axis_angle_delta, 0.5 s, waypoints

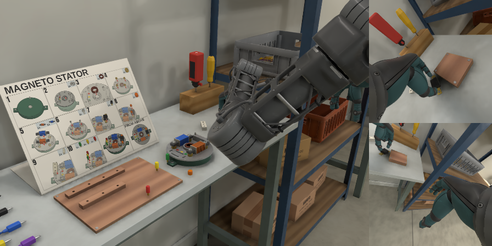R 384 -30 109, 0 0 -100, 100 0 0, 86, tips 15 -4 125, 24 97 125, 6 98 125, -10 40 66. L 570 269 33, 0 0 -100, -100 -8 0, 22, tips 14 -21 124, 15 -72 126, 6 -44 75, -10 -40 66. Base. Camera -473 733 529, 88 -25 -41, -27 -96 1

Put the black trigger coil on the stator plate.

right rotation: -0.45 0.42 0.79 0.3; gripper: 8.6; thumb: 0.0 0.0 0.0; index: 0.1 0.0 0.0; middle: -0.1 0.0 0.0; ring: 0.0 0.0 0.0
left position: 0.1 0.0 -1.5; rotation: -0.93 0.25 -0.25 0.1; gripper: 2.2; thumb: 0.0 0.0 0.0; index: 0.0 0.0 0.0; middle: 0.0 0.0 0.0; ring: 0.0 0.0 0.0
base: 0.0 0.0 0.0
